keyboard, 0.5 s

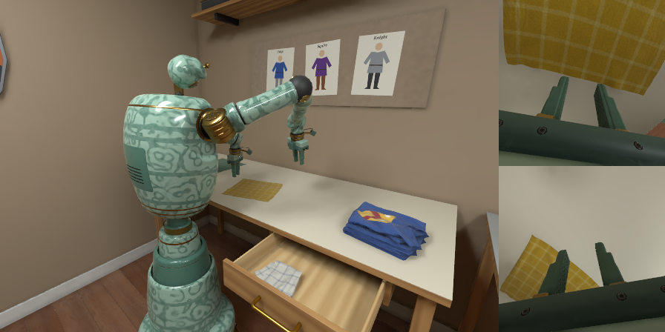R 251 327 1175, 14 98 16, 46 8 -89, 37. L -81 443 1315, 2 100 -1, -39 0 -92, 36. Base. Camera 1320, 0 29 96, 100 1 0

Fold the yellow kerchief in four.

R> a2 r3 q1 L> a6 j1
